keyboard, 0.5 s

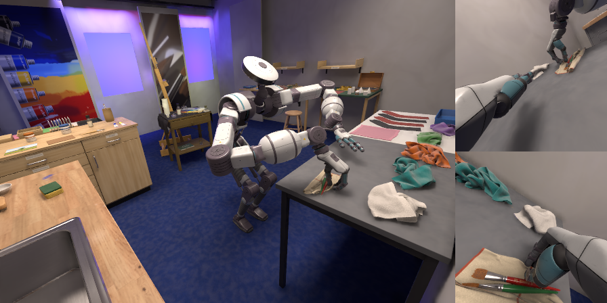R 455 584 838, -2 100 6, 65 6 -75, 7, tips 21 43 153, 30 69 155, 6 73 155. L 665 590 1142, 4 91 -42, -10 42 90, 35, tips 73 -128 92, 38 -177 119, 6 -189 126. Base. Camera 1407, -3 41 91, 100 8 0

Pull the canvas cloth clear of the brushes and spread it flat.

R> a4 f1 w4 x7 thumb 0 8 0 index 0 -6 0 middle 0 -9 0 L> x1
